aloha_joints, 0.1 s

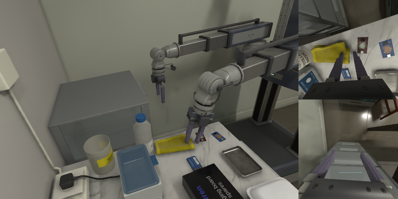R joints -10 111 147 0 -90 10, 699 -60 762, 0 0 -100, 0 100 0, 80. L joints 14 91 113 5 -79 67, 688 304 767, 21 -3 -98, -97 15 -21, 30. Torso joints 511. Camera 926 761 1267, -17 -84 -52, -96 25 -9
[0.236, 0.091, 0.113, 0.082, -1.371, 1.173, 0.38, -0.167, 0.111, 0.147, 0.000, -1.572, 0.168, 1.00, 0.511]

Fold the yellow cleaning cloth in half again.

[0.230, 0.095, 0.117, 0.072, -1.389, 1.181, 0.20, -0.167, 0.112, 0.147, 0.000, -1.572, 0.167, 1.00, 0.511]
